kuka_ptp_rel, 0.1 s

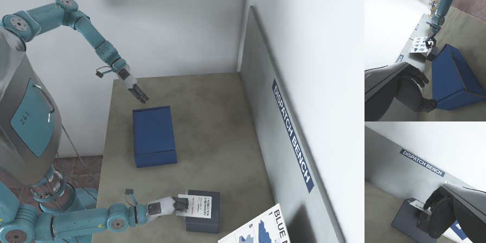R joints 16 17 -16 75 -9 -1 43, 611 -220 70, 69 27 -67, 71 -8 70, 1, tips 18 34 106, 19 57 107, 6 44 74. L joints 45 71 -67 123 41 -24 0, 444 218 155, 47 -3 -88, -43 86 -27, 44, tips 15 -17 124, 21 -76 126, 4 -76 125. Torso joints 416. Base. Camera 634 -677 1046, -2 65 -76, 100 -1 -3

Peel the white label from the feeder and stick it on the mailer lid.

R: GRIP(0.2)
R: SET_thumb({thumb_x 0.1, thumb_y 1.2, thumb_z 0.3})
R: SET_index({index_x -0.7, index_y -1.2, index_z 0.4})
L: PTP_REL {A1 0.03, A2 -0.01, A3 -0.02, A4 -0.04, A5 0.05, A6 0.02, A7 -0.04}
L: GRIP(43.5)
